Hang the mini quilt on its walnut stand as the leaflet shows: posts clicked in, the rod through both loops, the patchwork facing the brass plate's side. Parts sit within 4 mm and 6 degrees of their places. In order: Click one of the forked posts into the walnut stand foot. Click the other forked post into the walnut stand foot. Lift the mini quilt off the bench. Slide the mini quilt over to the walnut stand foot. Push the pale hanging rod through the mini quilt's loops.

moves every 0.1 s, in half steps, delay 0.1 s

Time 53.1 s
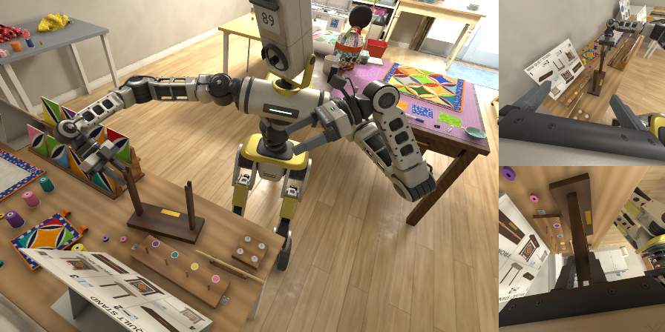C544 R415666398570569482524501597024e409626472 L531599376416553486500525597110e621626375

R500488502
hold
hold
hold
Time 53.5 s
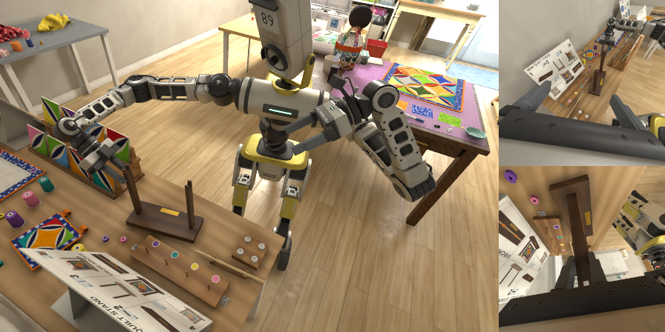C544 R415665398568571483523500597024e409625472 L531599376416553486500525597110e621626375

hold
R502506500
R502512500
R500512500
hold
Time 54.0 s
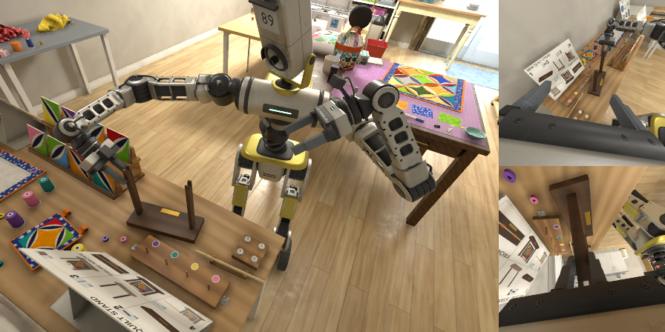C544 R415666399569570483523500597024e409625472 L530598377416553486500525597110e621626375

hold
hold
R500506500500500502521
hold
hold
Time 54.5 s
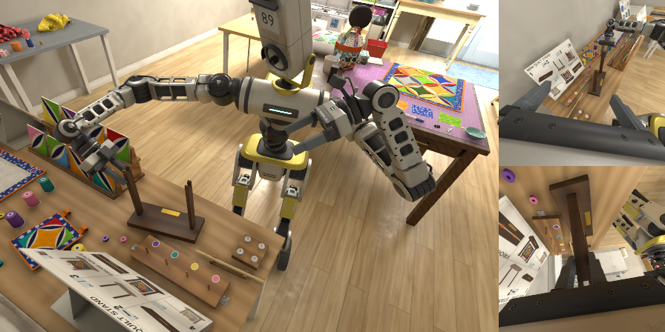C544 R415666398569570483523501597029e409626472 L531599377416553486500525597110e621626375

R500500500
R500500500500500500500
R498498500
R494494501
R483482505
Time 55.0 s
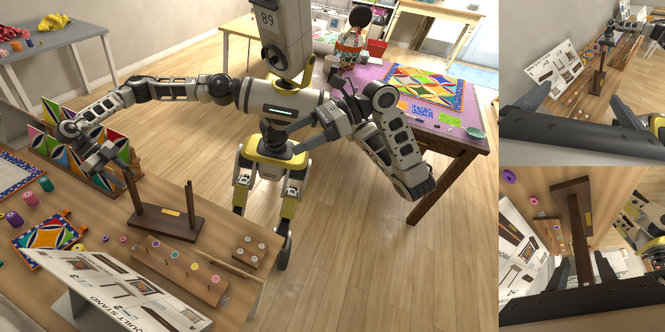C544 R415667398569570483523501597045e409626472 L531599376416553486500525597110e621626375

R474474507
R462468507500500502500
R452466507498500508500
R447476502497498514500
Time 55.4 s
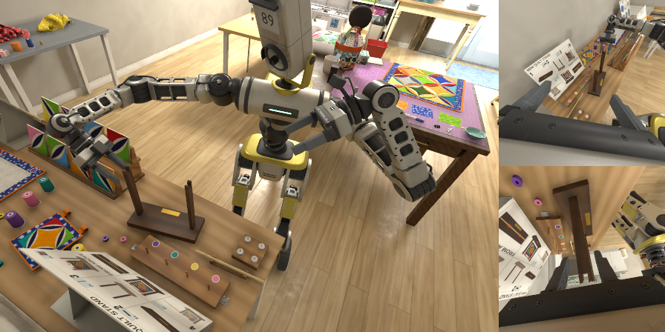C544 R409662400569571483523501597045e409625471 L531599377416553486500525597110e621626375

R447494498498498522500
R451514490496496530500
R456528487495496534500
R460538484495496536500
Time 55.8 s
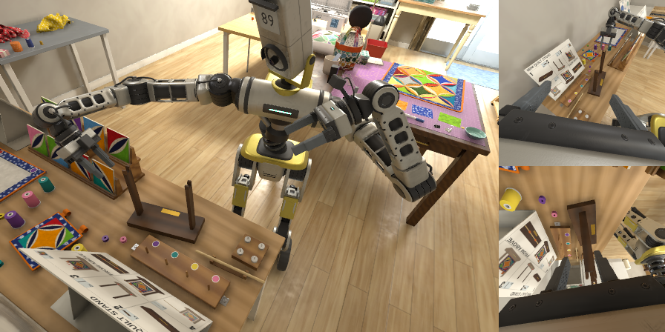C544 R398660399557580482521506598045e409625467 L531599376416553486500525597110e621626375

R465542483495496538500
R467544483494496540500
R469546482494496540500
R471550480493496537500
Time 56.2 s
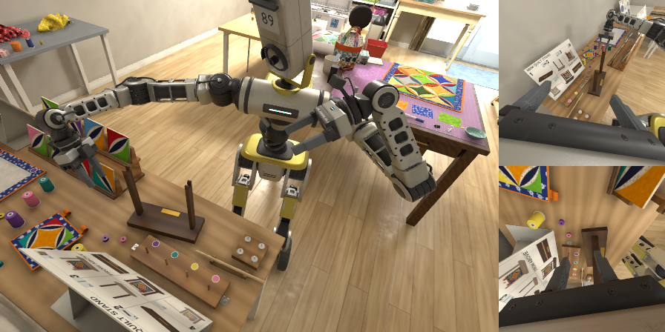C544 R391669396534592481515515598045e409625468 L531599376416553486500525597110e621626375

R472554478493496537500
R470556478495496538500
R470558476495496538500
R470562476495494536500
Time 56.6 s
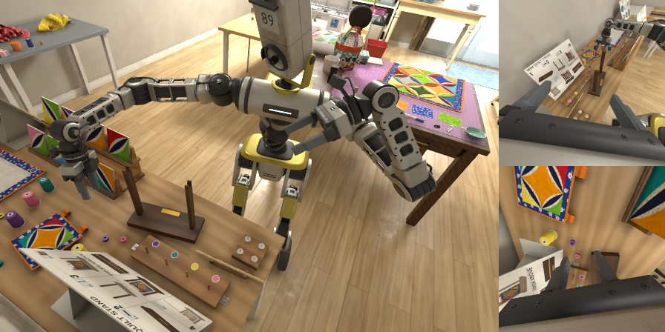C544 R384680391509597477507522597045e409626470 L531599377416553486500525597110e621626375

R470560476495494534500
R473552481496488532500
R481540484497482526500
R487526491502476521500
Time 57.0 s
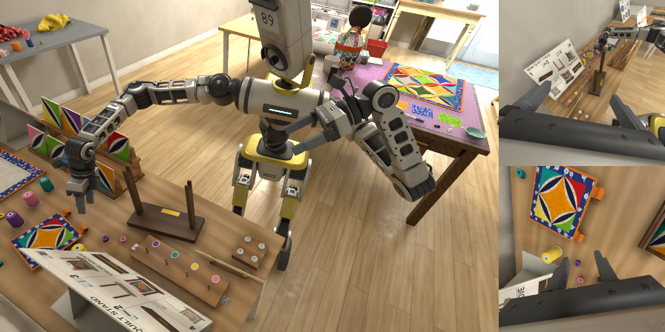C544 R378692386486596474495526597045e410629468 L531599376416553486500525597110e621626375

R493512495505468517500
R496504499509452516500
R498502500515436519500
R500500500516428521500
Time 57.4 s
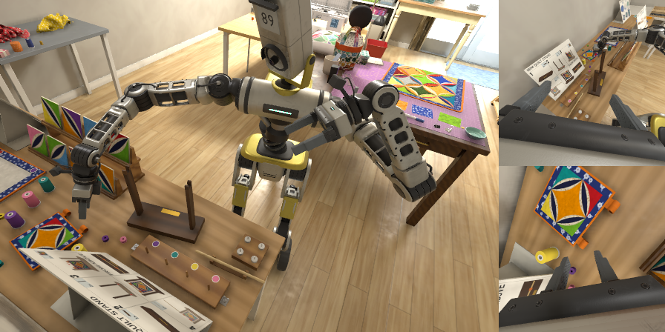C544 R376696385480594473467520592045e410631467 L531599376416553486500525597110e621626375

R502500500514430521500
R500498500511444516500
R500500502510460512500
R500500500505480505500
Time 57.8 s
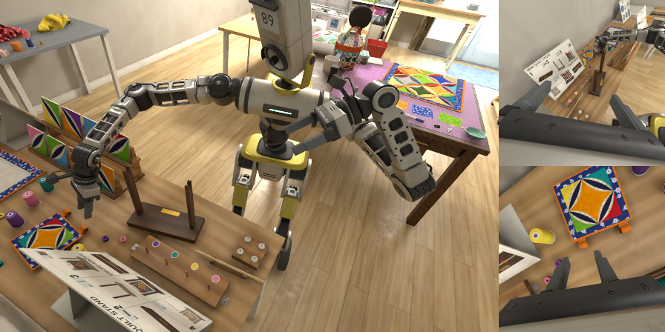C544 R376696385479594472426503567045e410630468 L531599377416553486500525597110e621626375

hold
R500500500500500500500
R500500500
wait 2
R496510497500500500496
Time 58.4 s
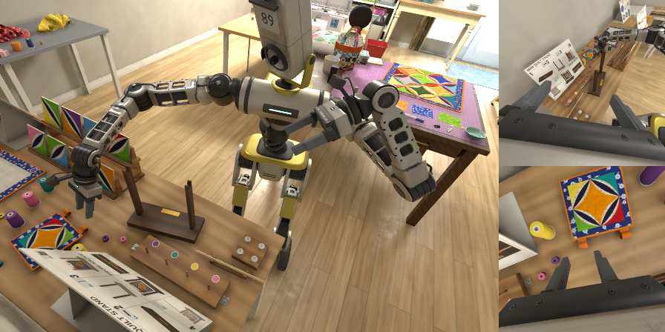C544 R376696385479594473420500561045e410631467 L531599376416553486500525597110e621626375

R495522495500498500500
R491538494
R487550491500498500500e503516476
R486556487
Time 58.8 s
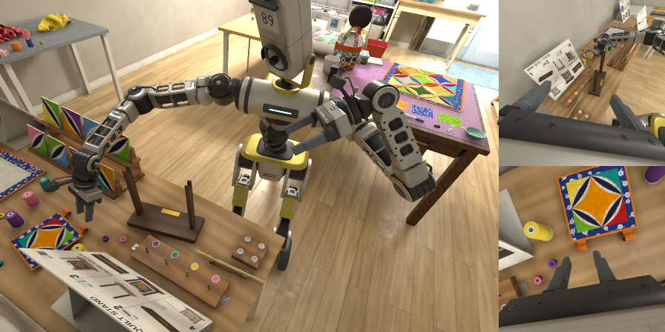C544 R374703384480594473420500559041e410633464 L531599377416553486500525597110e621626375

R487554485
R490546490
R493534493
R495522495
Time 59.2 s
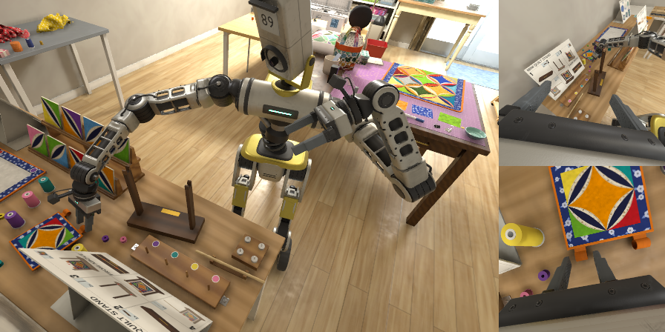C544 R372712382480594473419500559041e412637459 L531599376416553486500525597110e620626375

R497514495
hold
hold
hold
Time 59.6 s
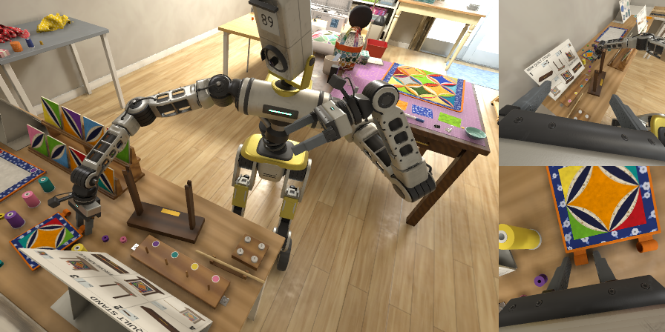C544 R372715381480594473419500559041e413639457 L531599376416553486500525597110e620626375

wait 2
R500500500500498500460
R500500500500498500460
R500500500500500500463
hold
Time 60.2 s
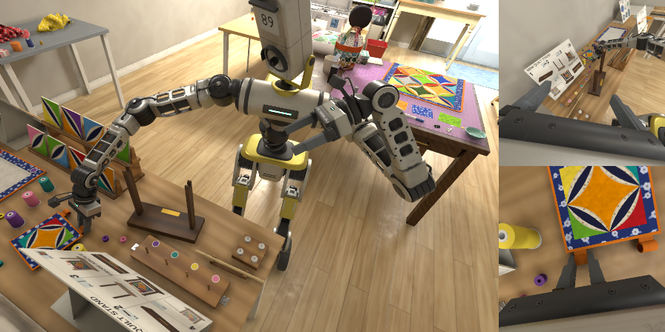C544 R372715381480594472419500559021e413639457 L531599376416553486500525597110e620626375

R500500500
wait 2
R500494500 L499504496502496498460
R500484500 L495508493504492499460
R502466498500502500500 L492514486507484497460
